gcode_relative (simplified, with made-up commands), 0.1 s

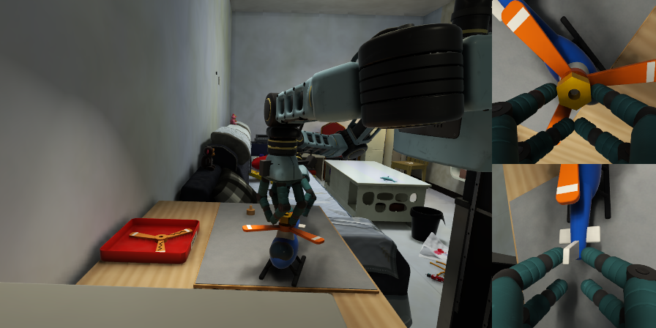R 336 -150 854, -3 62 -79, 90 -33 -30, 13, tips 19 -15 131, 19 15 131, -19 15 131, -19 -15 131. L 412 10 894, 0 1 -100, -45 89 1, 30, tips 18 23 131, 19 -23 131, -19 -7 126, -19 8 126. Base. Camera 516 612 1114, -5 -98 -18, -100 5 3

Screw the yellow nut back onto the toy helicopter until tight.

T1 G91 G1 X0.0 Y0.0 Z0.0 A0.0 B0.0 C0.0 S13.2
T2 G91 G1 X0.0 Y0.0 Z0.0 A0.0 B0.0 C0.0 S37.5
T2 M100 (thumb) 0.0 2.5 -0.8
T2 M100 (index) 0.0 -2.7 -0.8
T2 M100 (middle) 0.0 -2.4 0.2
T2 M100 (ring) 0.0 2.4 0.2
